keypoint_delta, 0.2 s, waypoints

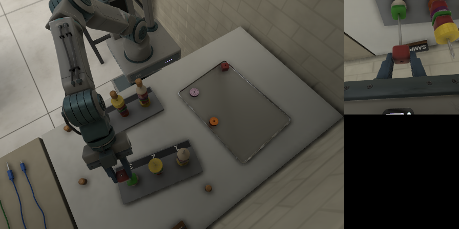R -148 545 52, 22 80 -56, 93 0 37, 30. Base. Camera 712, -1 92 40, 100 1 0

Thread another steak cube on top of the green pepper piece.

R500540500504500501496500498 B500500500
